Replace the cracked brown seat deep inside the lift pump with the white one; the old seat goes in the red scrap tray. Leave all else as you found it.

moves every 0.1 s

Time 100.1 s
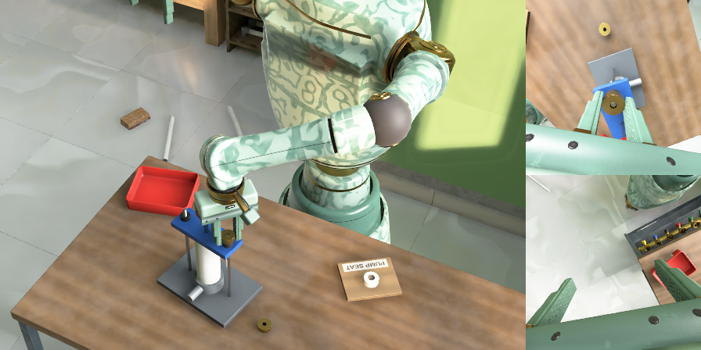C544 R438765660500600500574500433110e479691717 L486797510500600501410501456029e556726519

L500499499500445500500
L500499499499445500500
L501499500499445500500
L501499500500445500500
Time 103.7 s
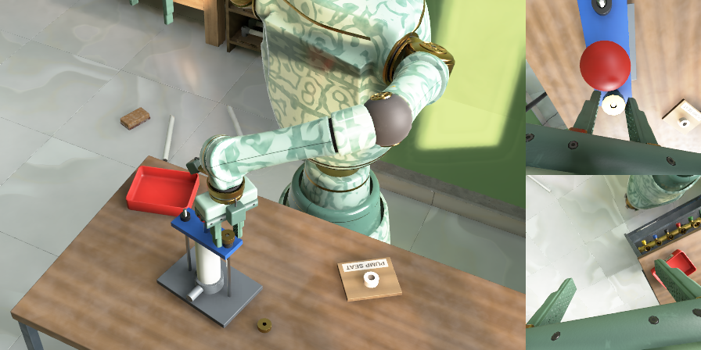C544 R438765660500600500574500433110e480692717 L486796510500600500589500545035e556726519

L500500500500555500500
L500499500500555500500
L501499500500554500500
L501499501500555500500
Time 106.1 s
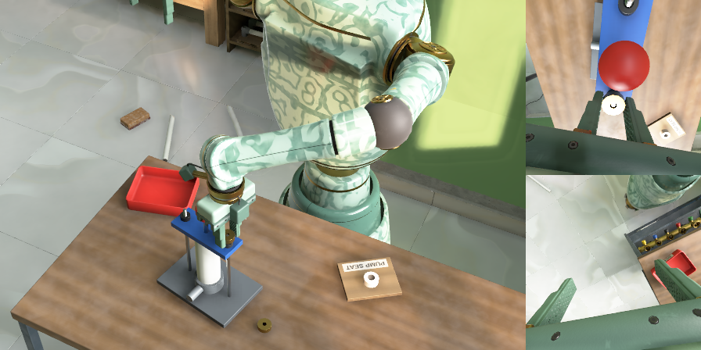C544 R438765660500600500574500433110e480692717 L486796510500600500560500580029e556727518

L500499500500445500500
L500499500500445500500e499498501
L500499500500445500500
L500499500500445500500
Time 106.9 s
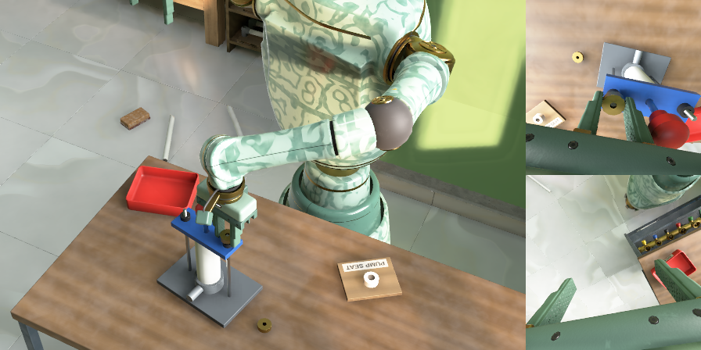C544 R438765660500600500574500433110e480692717 L486796510500600500416500555029e556727518

L500499500500444500500
L500499500500445500500
L500499500500446500500
L500499500500445500500
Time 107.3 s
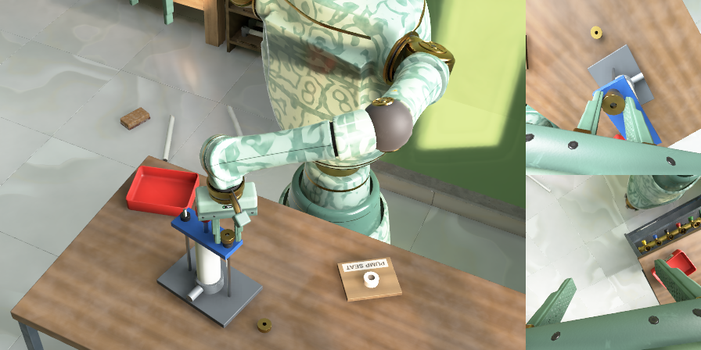C544 R438765660500600500574500433110e480692717 L486796510500600500403500476029e557728518

L500499500500445500500
L500499500500445500500e500497501
L500499500500446500500
L500499500500446500500
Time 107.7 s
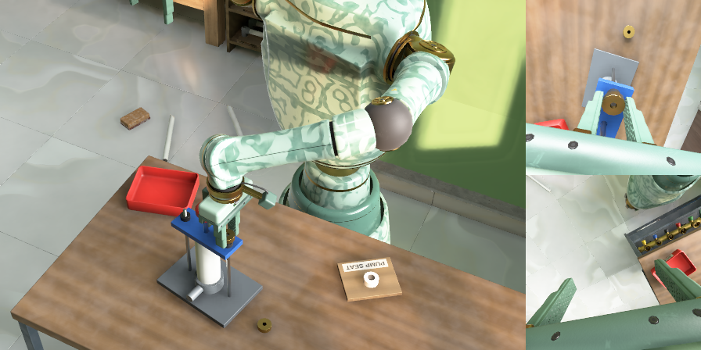C544 R438765660500600499574500433110e479691717 L486796510500600500443500418029e556728518

L500499500500445500500
L500499500500449500500
L500499500500468500500
L500499500500489500500
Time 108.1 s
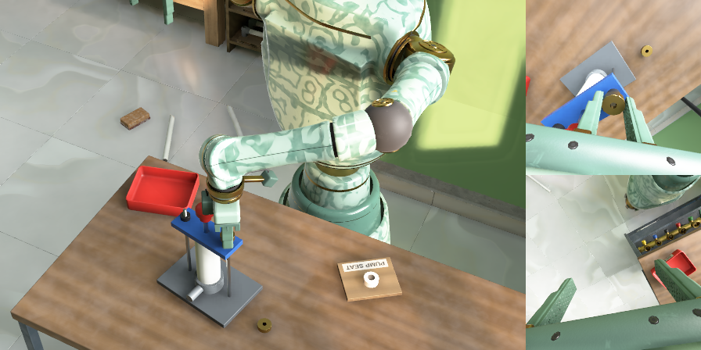C544 R438765660500600500574500433110e479691717 L486796510500600500509500400029e556729518

hold
hold
L501499500500500500510
L500499500500500500506
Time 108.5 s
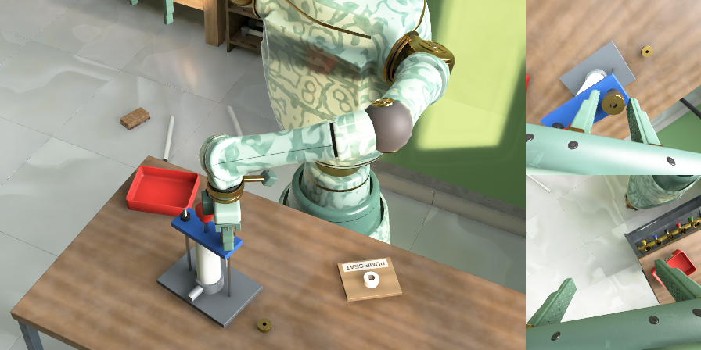C544 R438765660500600500574500433110e479691717 L486796510500600500509500400039e556728518

L500499500500504500500
L501500501500523500500
L501500501500543500500
L501500500500551500500
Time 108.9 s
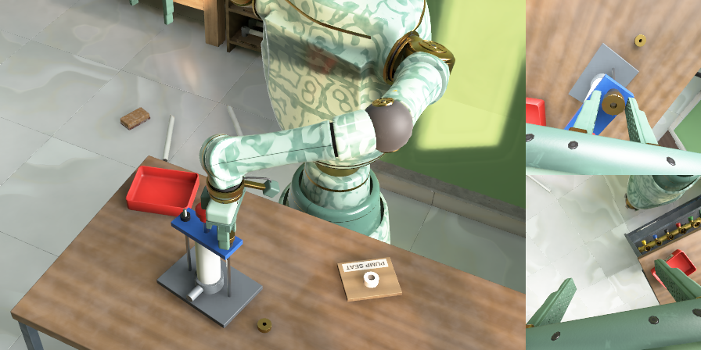C544 R438765660500600500574500433110e479691717 L486796510500600500467500406035e557728518

L500499500500553500500
L500499500500554500500
L500499501500554500500
L500500501500555500500
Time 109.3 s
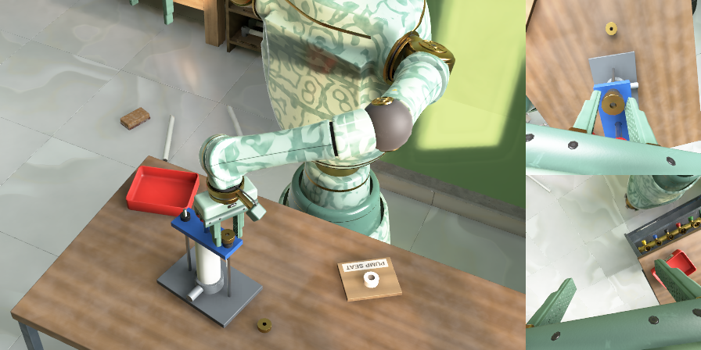C544 R438765660500600500574500433110e479691717 L486796510500600500409501459035e556728518

L501500500500554500500
L501499500500555500500
L500499500500554500500
L500499500500554500500
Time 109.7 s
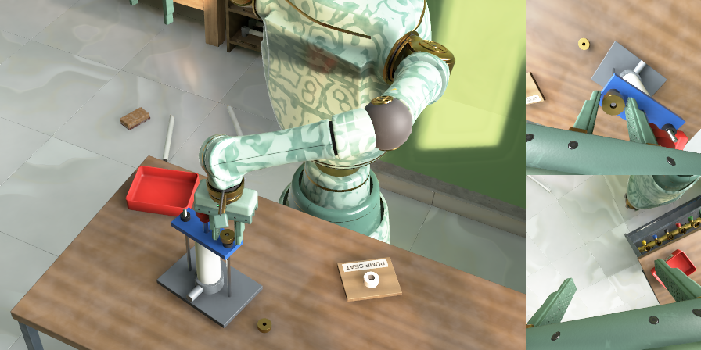C544 R438765660500600500574500433110e479691717 L486796510501600500408500538035e556728518

L500500500500554501500
L500500500500554501500
L501500500500554500500
L501499501500554500500
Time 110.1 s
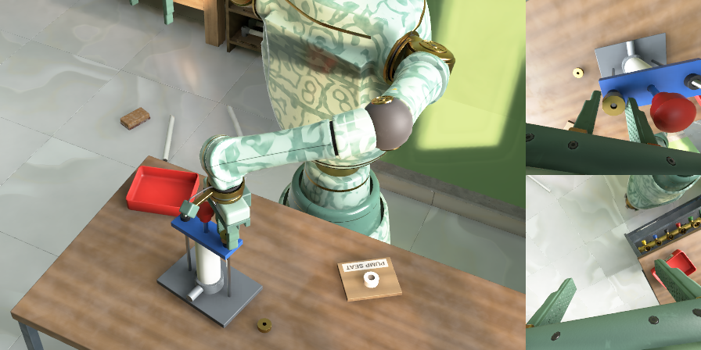C544 R438765660500600500574500433110e479691717 L486796510500600500465500594035e556727518

L500499501500554500500
L500499500500553500500
L501500500500550500500
L501500500500531500500
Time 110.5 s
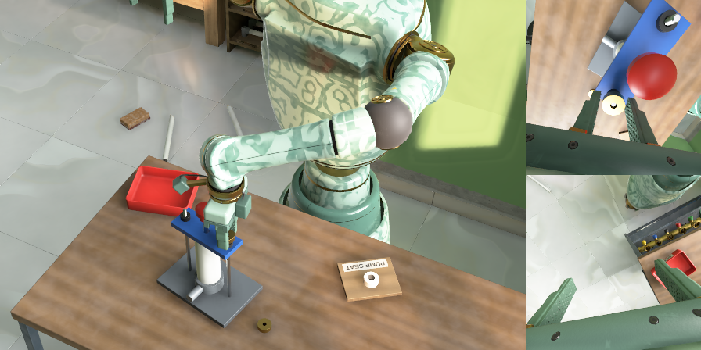C544 R438765660500600500574500433110e479691717 L486796510500600500538499593035e556727518

L500499500500511500500
hold
L500500501
L501500501500500500490
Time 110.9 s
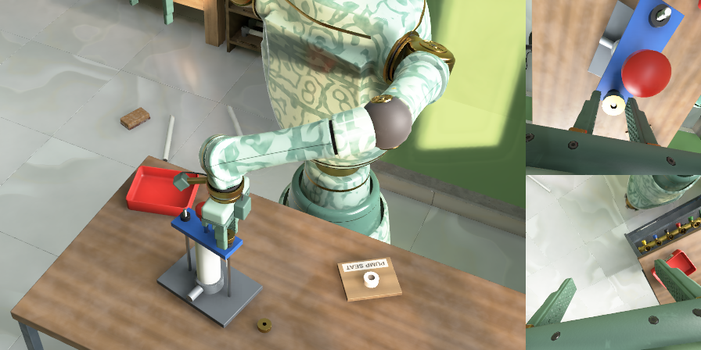C544 R438765660500600500574500433110e479691717 L486796510500600500542499591033e556727518

hold
hold
hold
L500499500500496500495
L501499500500477500500
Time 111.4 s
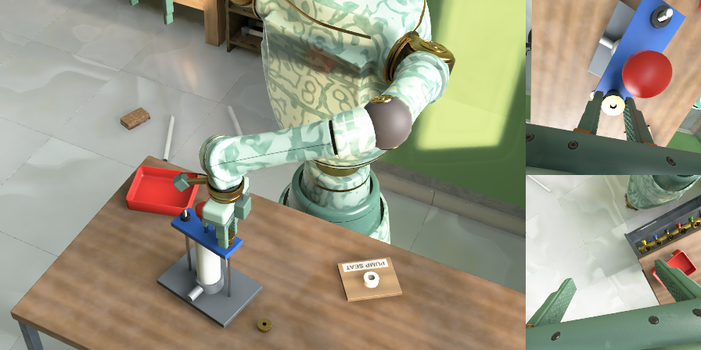C544 R438765660500600500574500433110e479691717 L486796510500600500535499594029e556727518

L501499500500457500500
L501499500500448500500e500496502
L501499500500446500500
L501499500500446500500
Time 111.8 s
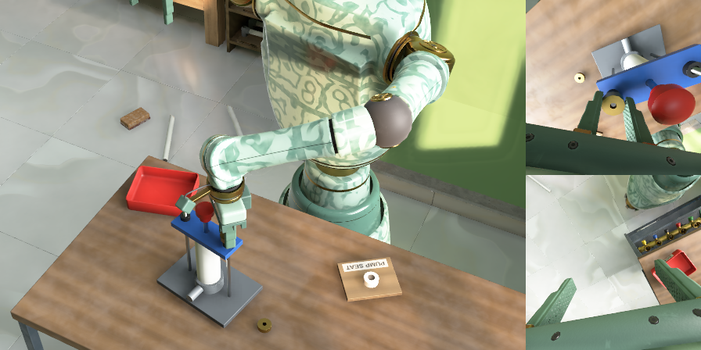C544 R438765660500600500574500433110e479692717 L486796510500600501460500592029e556726519

L501499500500446500500
L501499500500446500500
L501499500500446500500
L501499500500446500500
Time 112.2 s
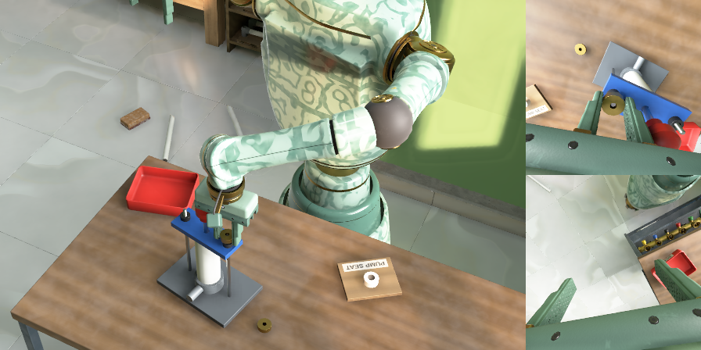C544 R438765660500600500574500433110e479692717 L486796510500600500406500534029e556727518

L501499500500446500500
L501499500500446500500
L501499500500445500500
L501499500500446500500
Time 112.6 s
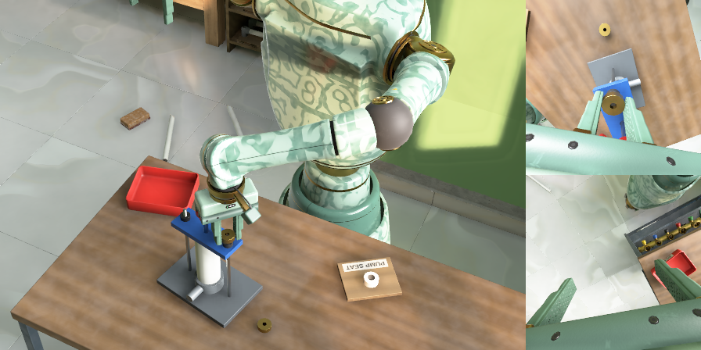C544 R438765660500600500574500433110e479692717 L486796510500600500411500454029e557727518

L501499501500446500500
L501499501500446500500
L500499500500446500500
L500499500501447500500
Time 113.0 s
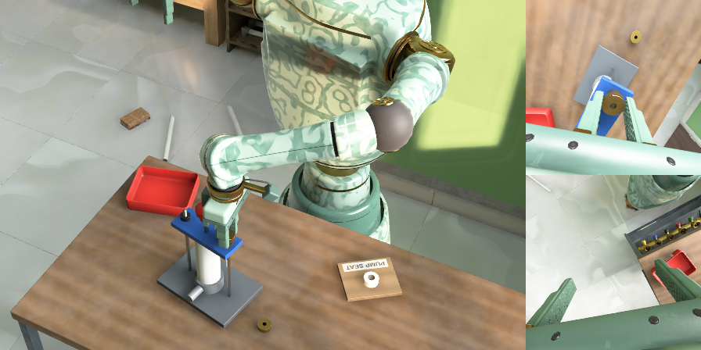C544 R438765660500600500574500433110e479692717 L486796510500600500472500404029e557728518

L500499501500450500500
L501498501500469500500
L501497501500489500500
hold
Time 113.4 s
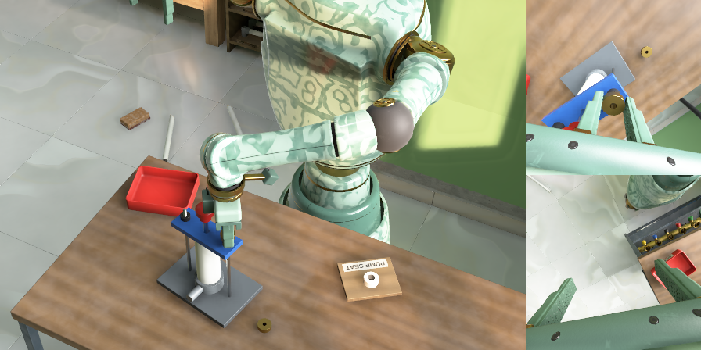C544 R438765660500600500574500433110e479692717 L486795510500600500509500400029e557728518

L500499500
hold
hold
L501490501
L501481501500502500500
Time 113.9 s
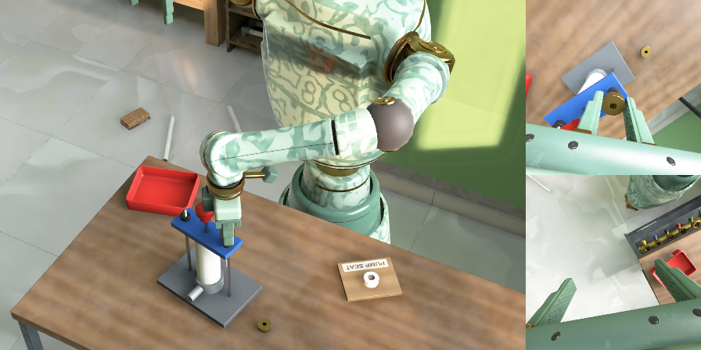C544 R438765660500600500574500433110e479692717 L486793510500600500509500400029e557728518

L500479500500515500500
L500484501500531500500
L503488502500542500500
L508491504500547500500
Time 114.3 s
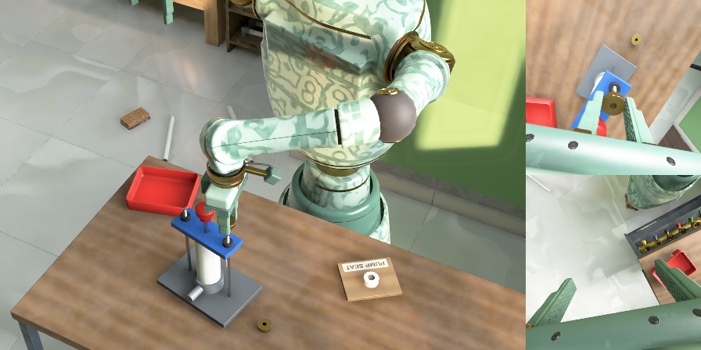C544 R438765660500600500574500433110e479692717 L487786511500600500461500408029e558724519

L517496507500549500500
L527501510500551500500
L536506512500549500500
L543510513500548500500
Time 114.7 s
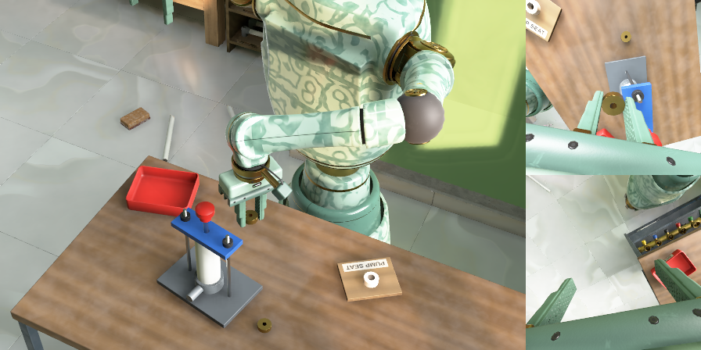C544 R438765660500600500574500433110e479692717 L500788515500600500409499459029e569722516

L548514514500545499500e542500493
L549515514500543499500e544499496
L548517513500541499500
L547520512500540499500
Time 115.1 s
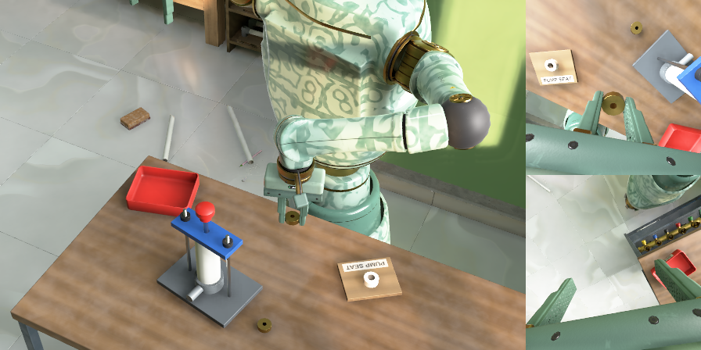C544 R438765660500600499574500433110e479691717 L521795521500600499403500523029e588722513

L547524510500542499500
L544527507501544499500
L537530503501547500500e536525500
L528532499500550500500e527530499
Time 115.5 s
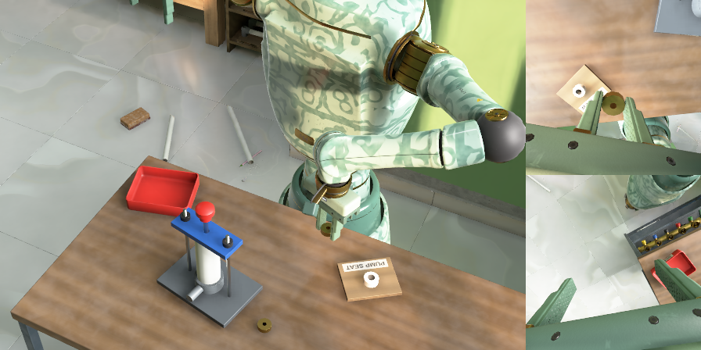C544 R438765660500600499574500433110e479691717 L538808523500600501439499579029e605730513

L514534492499551500500e511528497
Re502501499 L499535486499551500500e495520495
L483533481500549500500
L472532478500548500500
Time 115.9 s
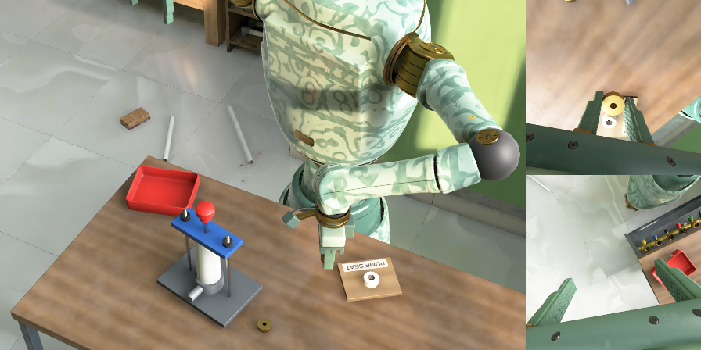C544 R438765660500600500574500433110e480692717 L535823516500600501510499599029e604739511

L465529477499545500500
L462526477499543501500
L462525479500543501500
L465525482500543501500
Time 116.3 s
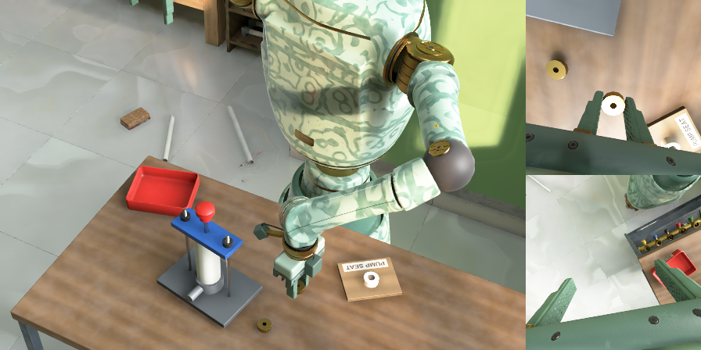C544 R438765660500600500574500433110e480692717 L520835507501600501569499573029e585744508

L475524488499535501500
L485523493499524501500
L493518497499512501500
L498513499
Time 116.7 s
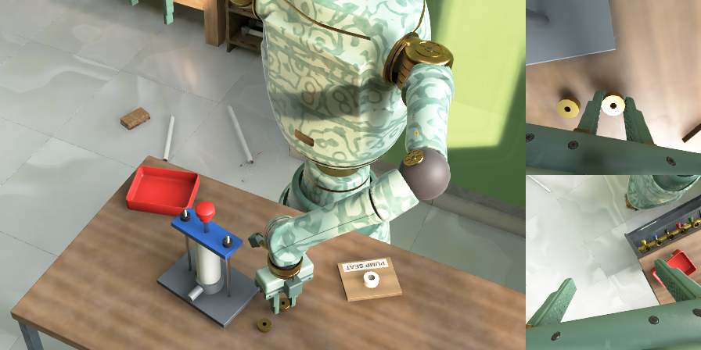C544 R438765660500600500574500433110e480692717 L514844504500600500588500548029e575750509

L499507501
hold
L500500500
hold
R500500500500500500460 L500500500500500500523
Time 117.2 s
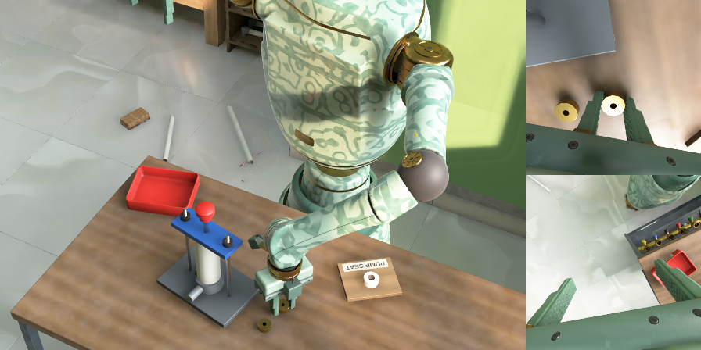C544 R438765660500600500574500433110e480692717 L514845504500600500587500548029e574751509

R500500500500500500460
R500499500500500500460 L500500500
R501499501500500500485
hold
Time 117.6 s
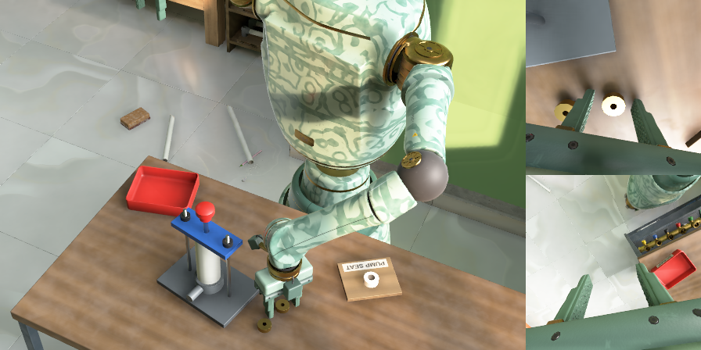C544 R438765660500600500574500433062e480692717 L514846504500600500588500548052e574751509

hold
R500500500500499500500 L500497500
R499500499498494502500e492510511 L500487500
R497501497496488503500e485523522 L501477500500499501500
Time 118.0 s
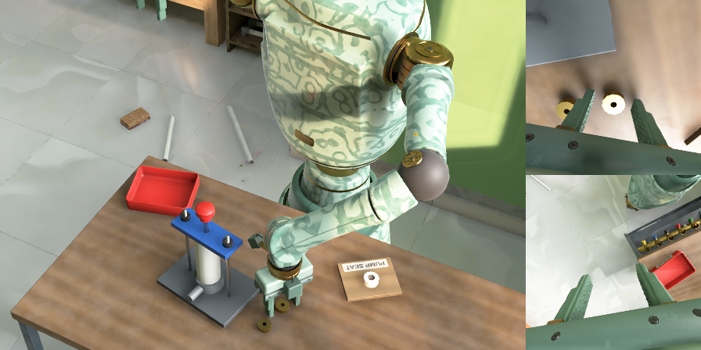C544 R438765659499600499576500436062e479693719 L514844504500600500587500548052e575749509

R494504496495481505500e476538527 L505477501499490502500
R490506492494475508500e475542524 L510482502499481503500
R485508486494472510500e474538516 L514484501499475503500
R484511481494472510500e472535509 L517483501499472504500
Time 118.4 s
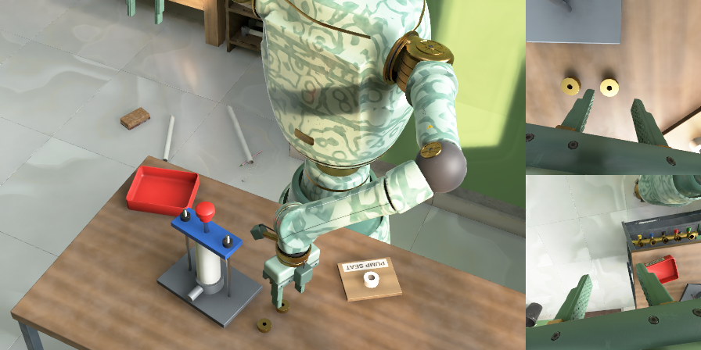C544 R434767656490599488594505465062e468710728 L518835504496600498573504568052e583745509

R483514477495472511500e472530503 L519483502498471505500
R483515474496472512500 L519484502499472505500
R485516471496473513500 L516487501500472505500
R486518466497473514500 L513490501500471505500
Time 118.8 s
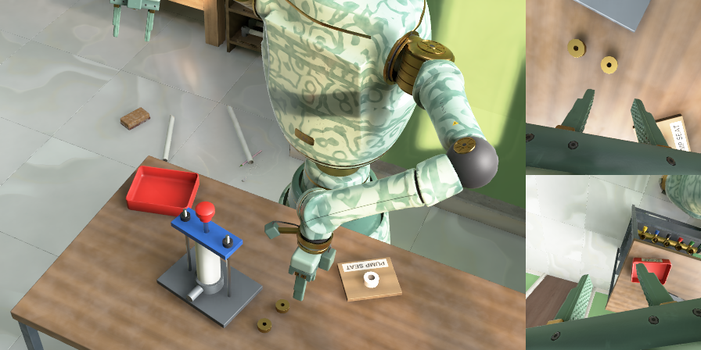C544 R426774644481595475598521506062e455723728 L526828505490599493537510592052e596743509

R490519463498474515500 L510493501500472506500
R494520459498474516500 L507495500501472507500e517501503
R499521455499475517500 L506496500501472507500
R503522453499475517500 L504496500501471507500
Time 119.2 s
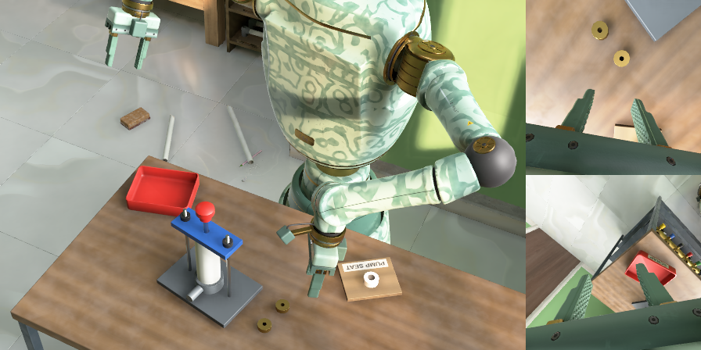C544 R423782627471589464580543541062e438743719 L529825505485598488495511599052e604743510

R507521452500476517500e470573453 L503497500502472507500
R512520451501478518500e478567446 L503497500503472507500
R517517451501480518500e486557444 L502497500503473508500
R521517452501481517500 L502498500502475508500
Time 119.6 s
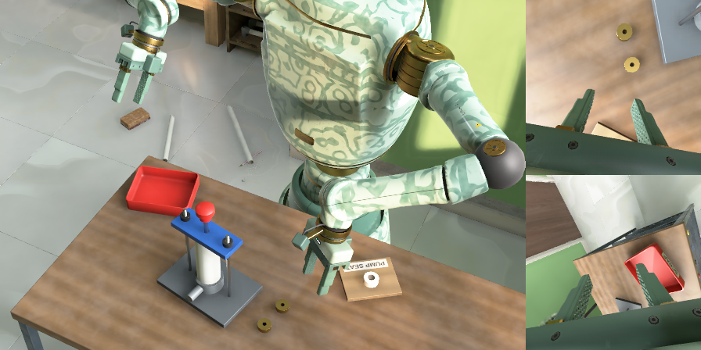C544 R427789608464581454553558561062e428771697 L530824505481597485458506591052e609746511

R524516454502482517500 L501498500502481506500
R526515455502483517500 L501499500502488504500
R527514456502484516500 L501499500501494502500
R529513457502485516500
